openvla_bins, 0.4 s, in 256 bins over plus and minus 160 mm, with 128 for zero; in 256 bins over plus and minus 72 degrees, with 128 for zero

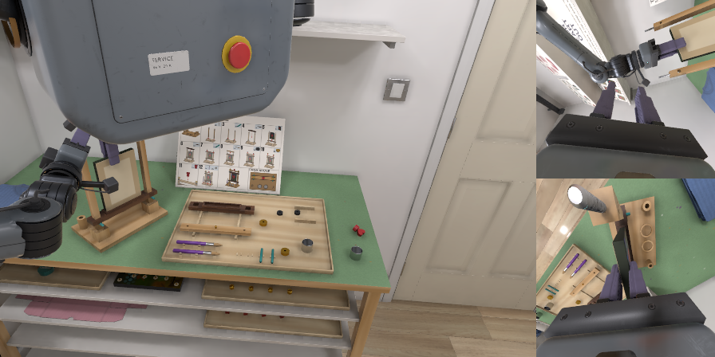R -468 -59 1058, -5 85 53, -80 -35 49, 17. L -421 -84 793, -17 -60 78, -55 71 43, 36. Base. Camera 1593, 5 -85 -52

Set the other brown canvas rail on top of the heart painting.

128 128 128 128 128 128 82 128 128 128 128 128 128 99 128 128 128
